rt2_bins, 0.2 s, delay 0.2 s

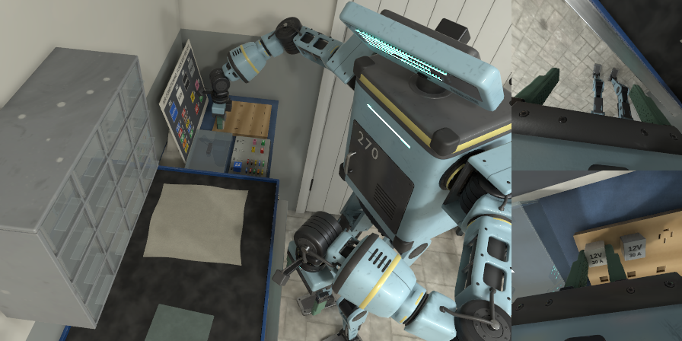R 298 -651 20, -1 0 -100, -50 -86 0, 27. L 415 207 251, 0 0 -100, 0 -100 0, 110. Base. Camera 727 544 1098, -31 -61 -73, -91 41 5

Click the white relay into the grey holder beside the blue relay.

0 129 135 145 128 128 128 255 128 128 128 128 128 128 0 128 128 128
